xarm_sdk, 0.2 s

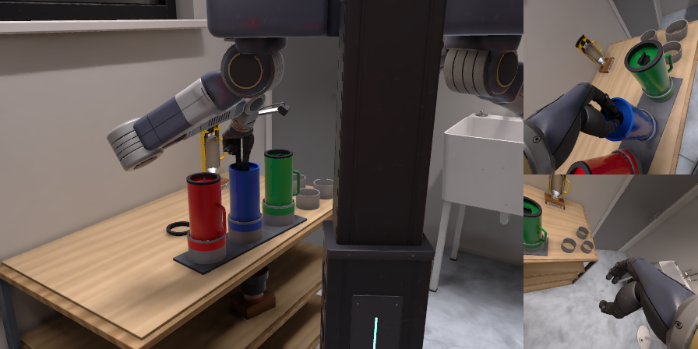R 475 -184 361, 0 0 -100, 96 28 0, 43, tips 15 17 124, 24 76 125, 6 76 125, -10 40 66, -22 39 59. L 416 267 234, -1 3 -100, -96 -29 0, 13, tips 15 -31 125, 24 -56 126, 6 -62 125, -10 -40 66, -22 -40 59. Base. Camera -827 140 615, 95 6 -31, 6 -100 -1
right.set_servo_cartesian([475.4, -184.5, 360.8, -179.9, 0.1, 106.1])
right.set_gripper_position(384)
right.move_thumb(15.0, 17.4, 124.2)
right.move_index(24.2, 76.1, 125.5)
right.move_middle(6.3, 75.5, 125.2)
right.move_ring(-10.3, 40.3, 65.7)
right.move_little(-21.8, 39.4, 59.4)
left.set_servo_cartesian([415.8, 267.3, 234.3, 179.8, 2.0, -73.3])
left.set_gripper_position(116)
left.move_thumb(15.0, -31.0, 124.7)
left.move_index(24.1, -56.3, 126.3)
left.move_middle(6.4, -62.0, 125.2)
left.move_ring(-9.8, -39.9, 65.8)
left.move_little(-21.6, -39.5, 59.1)
base.move(0.0, 0.0, 0.0)

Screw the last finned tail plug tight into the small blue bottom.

right.set_servo_cartesian([475.5, -184.4, 360.7, -179.9, 0.2, 106.1])
right.set_gripper_position(386)
right.move_thumb(15.4, 17.9, 124.2)
right.move_index(24.1, 76.2, 125.5)
right.move_middle(6.3, 75.2, 125.1)
right.move_ring(-10.4, 40.4, 65.3)
right.move_little(-20.9, 38.9, 59.5)
left.set_servo_cartesian([415.4, 267.5, 232.8, 179.6, 2.0, -73.3])
left.set_gripper_position(0)
left.move_thumb(17.0, -53.0, 116.7)
left.move_index(22.1, -45.3, 121.3)
left.move_middle(5.4, -52.0, 121.2)
left.move_ring(-9.8, -40.9, 64.8)
left.move_little(-21.2, -39.5, 58.8)
base.move(-0.1, 0.0, 0.0)
